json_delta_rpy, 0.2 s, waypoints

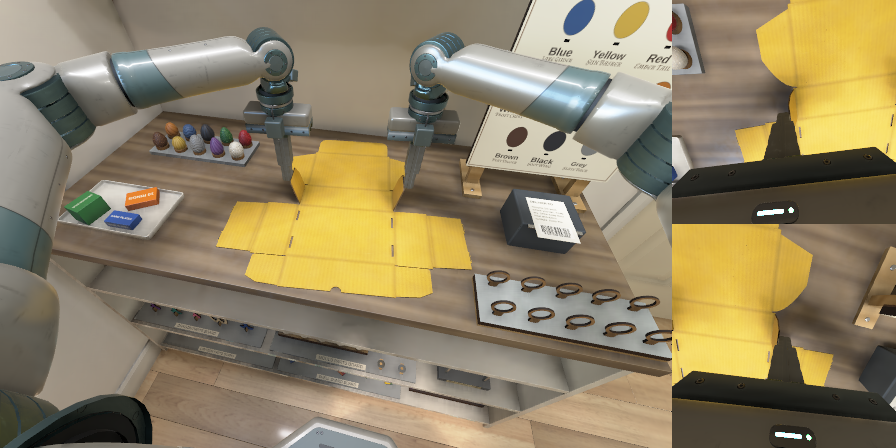R 684 -26 75, 0 0 -100, 12 -99 0, 0. L 649 256 74, 0 0 -100, 12 -99 0, 0. Base. Head 13 48. Camera 134 19 520, 65 15 -75, 22 -97 0

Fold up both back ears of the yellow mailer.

{"right": {"position": {"x": -4.2, "y": 23.3, "z": -5.0}, "rotation": {"roll": 0.0, "pitch": -0.3, "yaw": 0.0}}, "left": {"position": {"x": 2.4, "y": -23.4, "z": -4.2}, "rotation": {"roll": 0.1, "pitch": 0.0, "yaw": 0.0}}, "head": {"pan": -0.9, "tilt": 0.0}}
